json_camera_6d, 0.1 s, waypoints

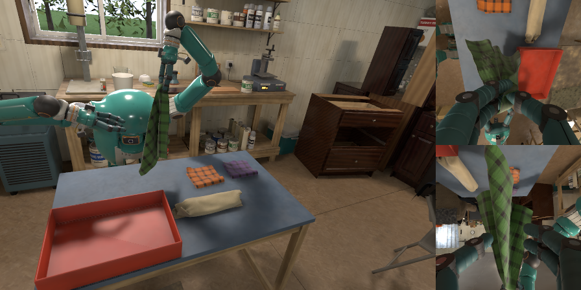R -370 -71 911, 79 23 56, -43 -44 79, 40, tips 0 -29 145, 12 28 147, -12 28 147. L -201 -220 909, -20 96 20, 43 27 -86, 0, tips 0 5 145, 12 -3 147, -12 -3 147. Base. Camera 689, 11 -88 -46
{"right": {"position": [-0.370, -0.071, 0.911], "rotation": [-0.430, 0.869, 0.245, -0.430, -0.436, 0.791], "gripper": 0.040, "thumb": [0.000, -0.029, 0.145], "index": [0.012, 0.028, 0.147], "middle": [-0.012, 0.028, 0.147]}, "left": {"position": [-0.201, -0.220, 0.909], "rotation": [0.879, 0.085, 0.469, 0.433, 0.271, -0.860], "gripper": 0.000, "thumb": [0.000, 0.005, 0.145], "index": [0.012, -0.003, 0.147], "middle": [-0.012, -0.003, 0.147]}, "base": [0.000, 0.000, 0.000]}

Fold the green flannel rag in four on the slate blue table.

{"right": {"position": [-0.368, -0.047, 0.925], "rotation": [-0.417, 0.868, 0.269, -0.428, -0.448, 0.785], "gripper": 0.040, "thumb": [0.000, -0.029, 0.145], "index": [0.012, 0.027, 0.146], "middle": [-0.012, 0.027, 0.147]}, "left": {"position": [-0.201, -0.219, 0.908], "rotation": [0.877, 0.090, 0.473, 0.434, 0.275, -0.858], "gripper": 0.000, "thumb": [0.000, -0.017, 0.132], "index": [0.012, 0.017, 0.136], "middle": [-0.012, 0.017, 0.136]}, "base": [0.000, 0.000, 0.000]}
